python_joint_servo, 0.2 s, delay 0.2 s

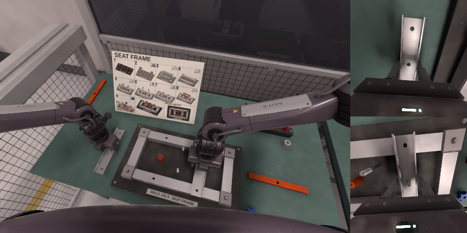R joints 83 27 -119 110 -62 -17 3, 345 -89 52, 0 -1 -100, -21 -98 0, 56. L joints 76 54 -117 91 -51 -9 -66, 423 309 -5, 0 0 -100, -22 -98 0, 43. Torso joints 884. Base. Head 3 56. Camera 128 5 713, 56 2 -83, 4 -100 0
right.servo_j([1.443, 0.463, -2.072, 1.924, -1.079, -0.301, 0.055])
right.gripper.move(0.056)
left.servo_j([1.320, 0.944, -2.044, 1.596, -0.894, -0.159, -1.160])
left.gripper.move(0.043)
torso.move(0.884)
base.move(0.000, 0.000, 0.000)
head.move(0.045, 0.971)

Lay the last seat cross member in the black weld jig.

right.servo_j([1.443, 0.464, -2.072, 1.925, -1.079, -0.301, 0.056])
left.servo_j([1.345, 0.966, -2.034, 1.630, -0.925, -0.160, -1.152])
left.gripper.move(0.034)
